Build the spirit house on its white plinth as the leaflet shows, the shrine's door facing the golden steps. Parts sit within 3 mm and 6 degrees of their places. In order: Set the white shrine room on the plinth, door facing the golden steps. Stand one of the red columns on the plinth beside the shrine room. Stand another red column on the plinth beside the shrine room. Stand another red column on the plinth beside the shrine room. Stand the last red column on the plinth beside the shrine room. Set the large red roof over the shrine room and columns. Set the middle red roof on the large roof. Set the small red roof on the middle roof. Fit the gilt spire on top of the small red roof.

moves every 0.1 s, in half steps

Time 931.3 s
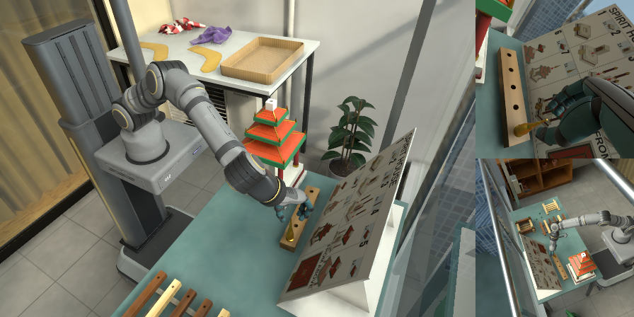C541 R519649365500600500597500524029t513518604i518561605m503560605e451581417

R499582499t500505500i500495500m500495500
R500576500i500495500m500495500
R497562500t500504500i500495500m500495500
R500544500t500504500i500495500m500495500
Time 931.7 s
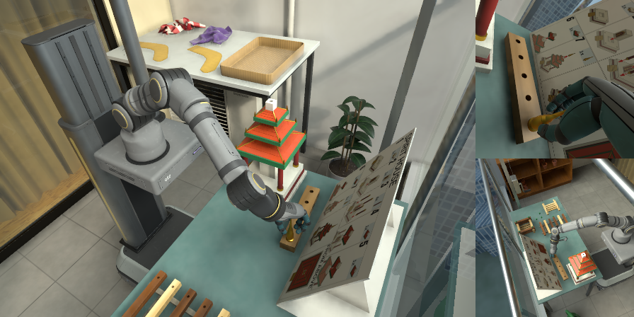C541 R519661365500600500597500524019t513523604i517555605m503555605e453585415

R500528500i500495500m500495500
Rt500504500i500495500m500495500
Rt500499500i500499500m500495500
Rt500501500i500498500m500499500
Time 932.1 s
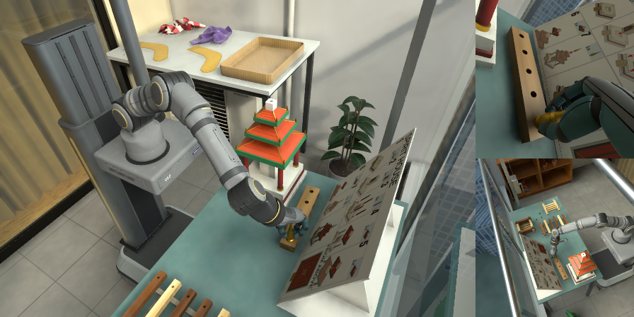C541 R519665365500600500597500524013t513524605i518552606m503550606e453587414

Rt500506499i500496499m500499499
Rt501508498
Rm500498499
Ri500496498
R500498500i500495498
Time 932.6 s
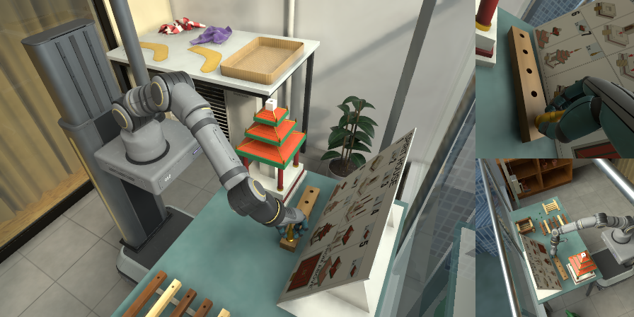C541 R519665365500600500597500524012t513525604i518551605m503549605e453587414

R500488500t500506499e504498507
R500474500
R500452500
R499432499t501507498
